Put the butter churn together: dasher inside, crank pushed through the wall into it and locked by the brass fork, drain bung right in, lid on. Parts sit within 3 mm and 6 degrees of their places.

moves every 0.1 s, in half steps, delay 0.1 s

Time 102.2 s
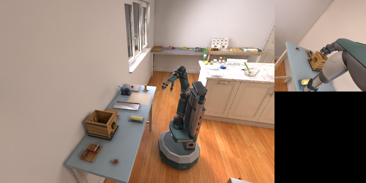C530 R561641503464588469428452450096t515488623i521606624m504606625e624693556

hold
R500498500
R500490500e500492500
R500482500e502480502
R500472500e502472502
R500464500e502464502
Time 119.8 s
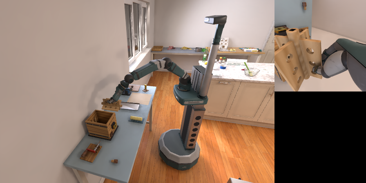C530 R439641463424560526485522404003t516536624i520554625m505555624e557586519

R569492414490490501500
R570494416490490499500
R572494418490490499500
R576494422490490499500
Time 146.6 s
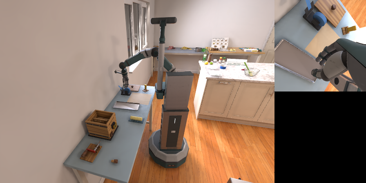C530 R460665576488582444539556573022t515528624i521566625m504565625e542575577

B499499429
B499499434
B500499438
R500500498 B500499443
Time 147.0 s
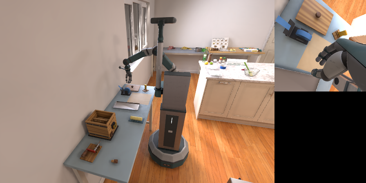C530 R465665599478582447552556565022t515528624i521566625m504565625e546575584

B499499448
R500500498 B499499454
B499499459
B499499465
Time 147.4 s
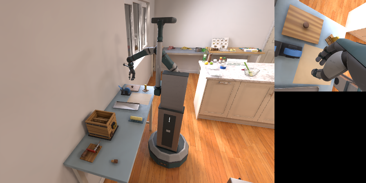C530 R474665619470582451561556556022t515528624i521566625m504565625e551575591

B499499472
R500500496 B499499478
B500499485
B500499491
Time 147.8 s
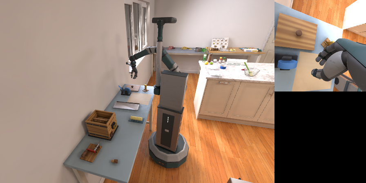C530 R480665629465582454566556550022t515528624i521566625m504565625e555575595

R500498500 B499499497
B494499504
B487499509
B478499511
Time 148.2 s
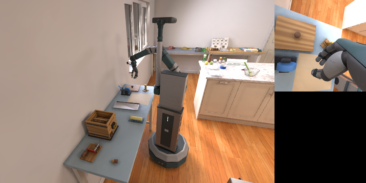C530 R479665628466582454565556550022t515528624i521566625m504565625e553575592

B470499511
B463499513
B456499517
B450499522
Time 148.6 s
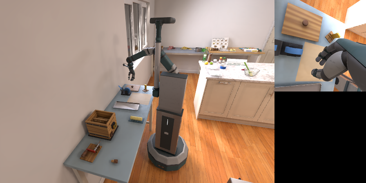C530 R468665608469582451562556555022t515528624i521566625m504565625e543575576

R498500496 B444499526
B439499530
B434499534
R502500496 B431499538
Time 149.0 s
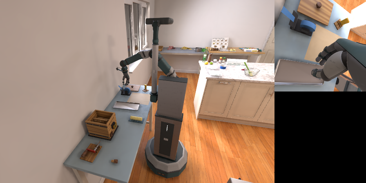C530 R455665578473582449557556560022t515528624i521566625m504565625e534575556

B429499541
B427499543
B426498545
R500498498 B427498547
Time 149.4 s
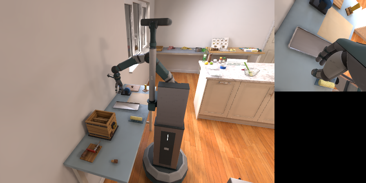C530 R439665528480582446548556567022t515528624i521566625m504565625e519575513

B427498546
B429498545
B431498545
B435498543
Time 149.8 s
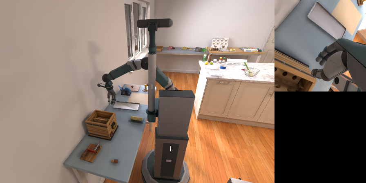C530 R431665486487582444540556572022t515528624i521566625m504565625e513575485

B439499539
B445499536
B451499534
R500500504 B458499530
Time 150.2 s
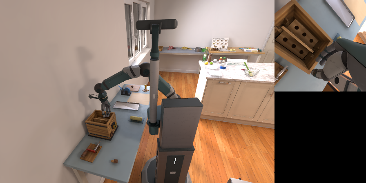C530 R428665440494582443531556577022t515528624i521566625m504565625e510575447

B464499524
B471500519
B479500513
R500500504 B487500509
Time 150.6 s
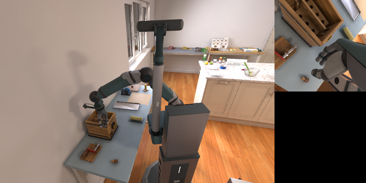C530 R429665419498582443526556579022t515528624i521566625m504565625e510575434

R501500506
hold
hold
hold
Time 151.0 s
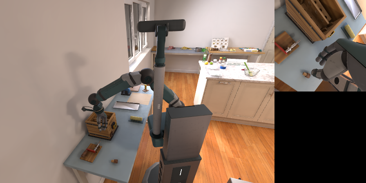C530 R429665414498582442525556579022t515528624i521566625m504565625e510575430

hold
R475532495
R449562493
R433582491
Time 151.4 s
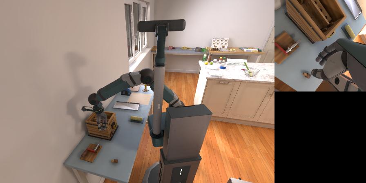C530 R428667414498582442525556579022t515528624i521566625m504565625e508576430

R432580489
R441574490
R443570490
R445568492
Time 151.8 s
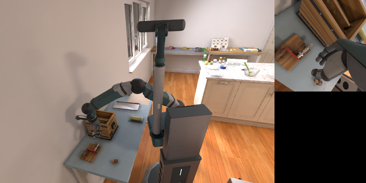C530 R414683412499582442525556579022t515528624i521566625m504565625e494592428

R449564491
R455556493
R457552492
R461546494
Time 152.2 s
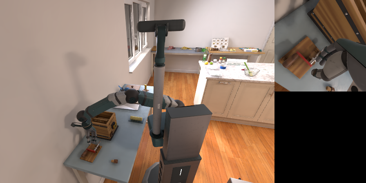C530 R404697410499582442525556579022t515528624i521566625m504565625e485609426

R467540495
R480524498
R494508499500500500500
hold
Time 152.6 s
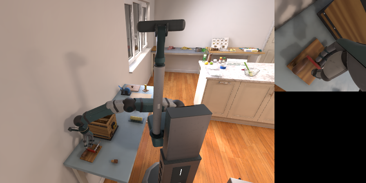C530 R397705409499582442525556579022t515528624i521566625m504565625e480625426

hold
hold
hold
R500516502
R500530502500498500500
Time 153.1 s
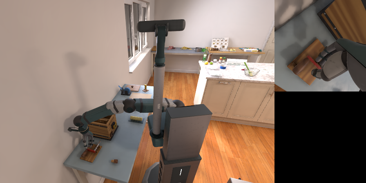C530 R397705409499582442525556579022t515528624i521566625m504565625e480626426

R498536502500498498500
R498532502
R500528502
R502522502500498500500
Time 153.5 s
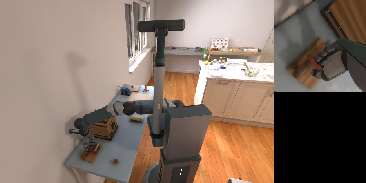C530 R397711410500582442525556579022t515528624i521566625m504565625e479631426

R500512502
R500504500
R500500500
hold
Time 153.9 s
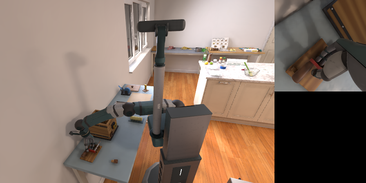C530 R397714410501582442524556579022t515528624i521566625m504565625e479633426

Rt500505500i500496500m500495500
hold
Rm500495500
Rt500504500i500496500m500495500
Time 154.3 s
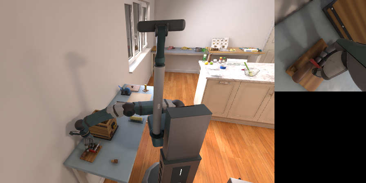C530 R397714410501582442524556579015t515532624i521562625m504561625e479633426

Ri500496500m500495500
Rt500504500i500496500m500495500
Rt501503499i500499499m500499499
Rt501510497i500495498m500498498
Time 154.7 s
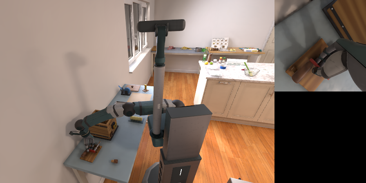C530 R397714410501582442524556579010t515534625i521559625m504557626e479633426

Rt502517493i499491496m500496497
Rt501518493i499490496m500494497
R500496500i499489496m500493497
R500480500t500515495
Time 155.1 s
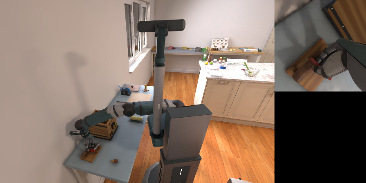C530 R397714410501582442524556579005t516538623i520558624m504557625e479634426

R500462500
R504442502500498500500t500514495
R508430503498496502500
R515416504498488504500
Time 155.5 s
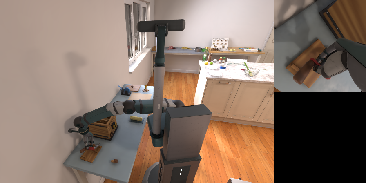C530 R397706410501582442523556580003t516539623i520558624m503556625e480628426

R523406508497480506500
R531398509495474509500
R535394508495472511500
R535392508497472510500t499513495i500489496m501493497
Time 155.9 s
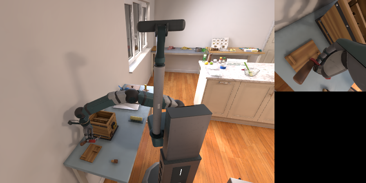C530 R402686411505580441508559580003t516539623i520558624m503556625e485607427

R533392509497472508500
R533394509497472508500
R535398508499470510500
R539410508499468512500
